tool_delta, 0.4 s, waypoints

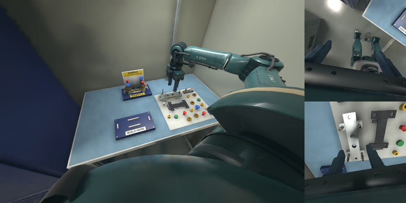R 123 379 501, 0 100 1, 38 1 -93, 52. L -332 141 20, 0 100 0, 82 0 57, 110. Base. Head -34 46. Camera 477, 0 71 70, 100 0 0

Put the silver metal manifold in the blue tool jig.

R500494578500501510500 L500500500 E501500
